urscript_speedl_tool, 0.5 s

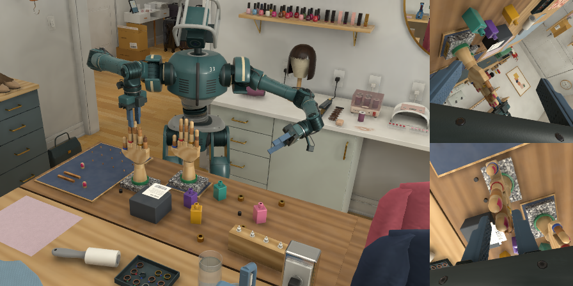R -295 667 1501, 0 100 0, 54 0 84, 29. L 259 748 1482, -84 38 -40, 3 -70 -72, 100. Base. Camera 960, 1 45 89, 100 -3 0

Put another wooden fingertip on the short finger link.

speedl(in_tool([0.140, -0.030, 0.010, -0.05, -0.04, -0.43]), a=5) # right
rq_move(188) # right
speedl(in_tool([0.000, 0.000, 0.000, 0.00, 0.00, 0.00]), a=5) # left
rq_move(24) # left
set_base([0.000, 0.000, 0.000])
